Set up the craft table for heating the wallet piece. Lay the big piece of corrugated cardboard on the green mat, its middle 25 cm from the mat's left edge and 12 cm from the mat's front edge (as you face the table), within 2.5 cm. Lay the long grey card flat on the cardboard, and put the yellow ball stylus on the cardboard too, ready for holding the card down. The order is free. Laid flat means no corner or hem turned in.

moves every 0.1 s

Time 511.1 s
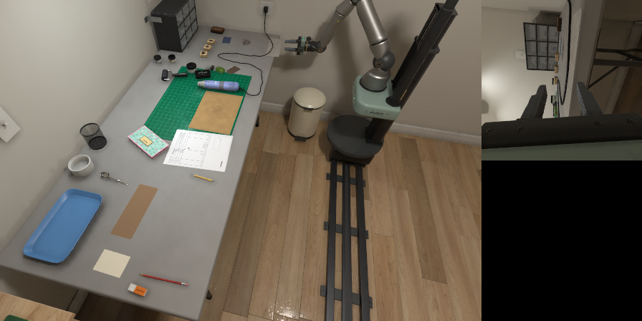C552 R574739680402506519508599511046e660650650

R489514503488501508500
R483511503492500506492
R481507504496500503500
R480504504498500501500
R484501503
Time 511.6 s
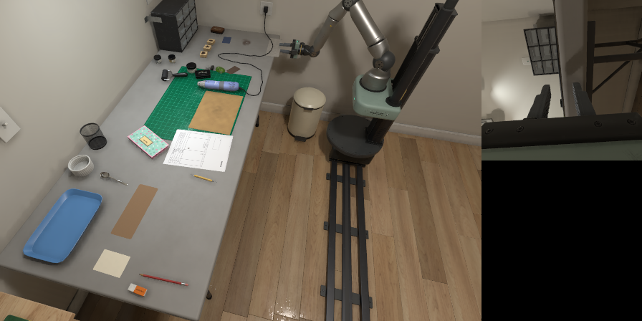C552 R564743682402500519500600500034e654659656

R490501502
R495500501
R498500500500500500497
R500499500500500500497
hold
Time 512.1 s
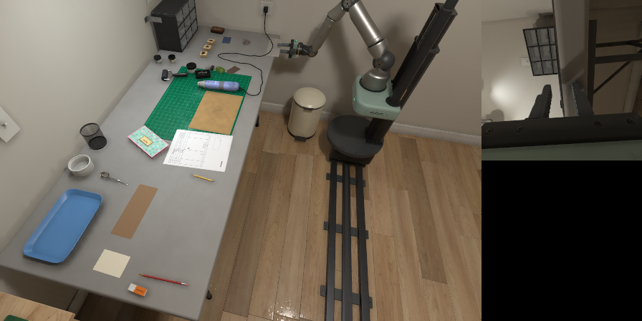C552 R562743682402500519500600500031e653660656

hold
hold
R500500500500500500469
hold
hold
hold
